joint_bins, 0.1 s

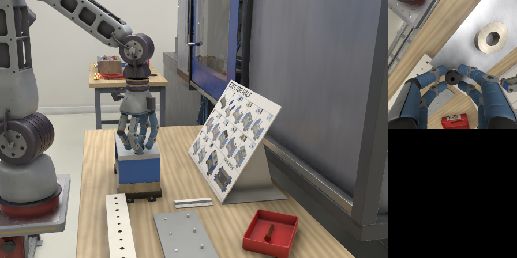R joints 20 -8 131 0 56 -63, 610 -109 1001, 0 0 -100, 73 69 0, 21, tips 19 -18 146, 18 19 147, -18 18 146, -18 -19 146. Torso joints 322. Base. Camera 504 -1166 1353, 23 93 -28, 97 -23 2

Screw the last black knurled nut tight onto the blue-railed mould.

128 128 128 128 128 82 44 128 128 128 128 128 128 128 128 128 128 128 128 128 128 128 128
